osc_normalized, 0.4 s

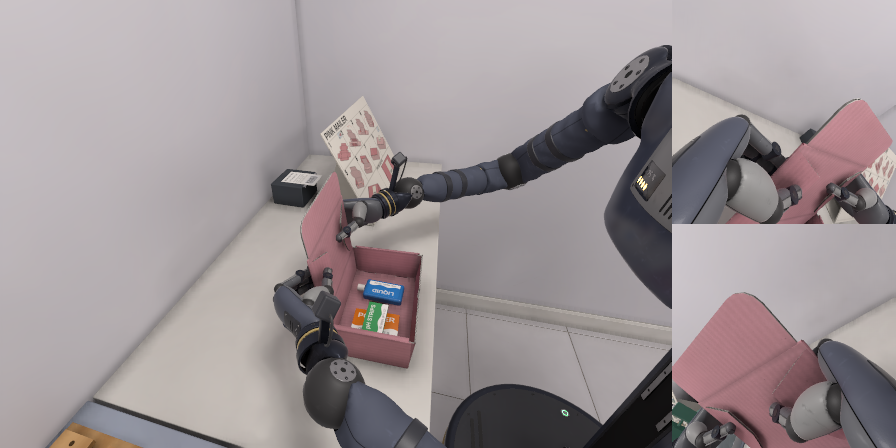R 577 -34 161, 11 98 -13, 99 -11 0, 0, tips 15 35 123, 18 48 124, 4 46 123, -12 54 120, -27 49 110. L 578 73 160, -5 -99 -14, -100 5 0, 2, tips 16 -27 123, 21 -45 124, 4 -44 124, -12 -47 121, -27 -49 109. Base. Camera 413 461 543, 25 -79 -56, -96 -28 -4

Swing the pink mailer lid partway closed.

[-0.001, -0.061, -0.001, 0.000, 0.000, 0.016, 0.93, 0.008, -0.095, 0.022, -0.005, 0.078, 0.025, -0.005, 0.072, 0.031, 0.000, 0.032, 0.000, 0.000, 0.032, 0.000, 0.000, 0.000, 0.000, 0.000, 0.000, 0.000, 1.00, 0.000, 0.000, 0.000, 0.000, 0.000, 0.000, 0.000, 0.000, 0.000, 0.000, 0.000, 0.000, 0.000, 0.000, 0.000, 0.000, 0.000, 0.000]
